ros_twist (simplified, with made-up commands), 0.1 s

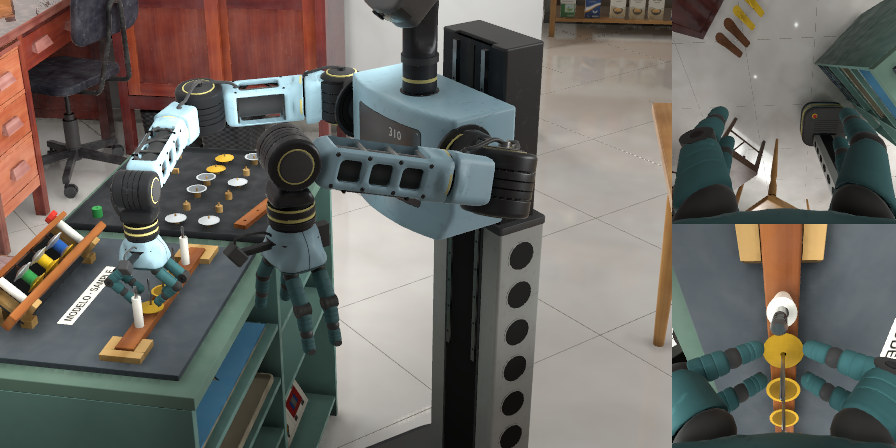R 538 -132 42, 0 0 -100, 74 -67 0, 32, tips 19 -25 109, 19 24 109, -19 25 109, -19 -24 109. L 519 403 276, 0 0 -100, 0 -100 0, 112, tips 19 66 131, 19 -66 131, -19 -66 131, -19 66 131. Base. Camera 1031 1414 947, -45 -78 -43, -86 50 -2

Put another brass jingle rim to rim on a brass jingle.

right_twist: {linear: {x: 0.003, y: -0.003, z: 0.080}, angular: {x: 0.00, y: 0.00, z: 0.00}}
right_gripper: {position: 0.033}
right_thumb: {thumb_x: 0.000, thumb_y: 0.000, thumb_z: 0.000}
right_index: {index_x: 0.000, index_y: 0.000, index_z: 0.000}
right_middle: {middle_x: 0.000, middle_y: 0.000, middle_z: 0.000}
right_ring: {ring_x: 0.000, ring_y: 0.000, ring_z: 0.000}
left_twist: {linear: {x: 0.000, y: 0.000, z: 0.000}, angular: {x: 0.00, y: 0.00, z: 0.00}}
left_gripper: {position: 0.112}
left_thumb: {thumb_x: 0.000, thumb_y: 0.000, thumb_z: 0.000}
left_index: {index_x: 0.000, index_y: 0.000, index_z: 0.000}
left_middle: {middle_x: 0.000, middle_y: 0.000, middle_z: 0.000}
left_ring: {ring_x: 0.000, ring_y: 0.000, ring_z: 0.000}
cmd_vel: {linear: {x: 0.000, y: 0.000}, angular: {z: 0.00}}
